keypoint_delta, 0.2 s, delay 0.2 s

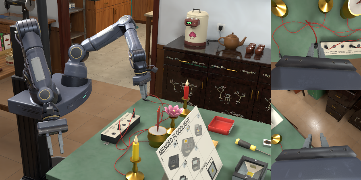R -285 764 1147, 24 74 -62, -94 0 -35, 28. L 69 794 1748, 18 97 -16, -55 -4 -83, 11. Base. Camera 1722, 1 40 92, 100 -2 0

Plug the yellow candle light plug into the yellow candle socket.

R500500500 L444504461560473472548472453 B500500500
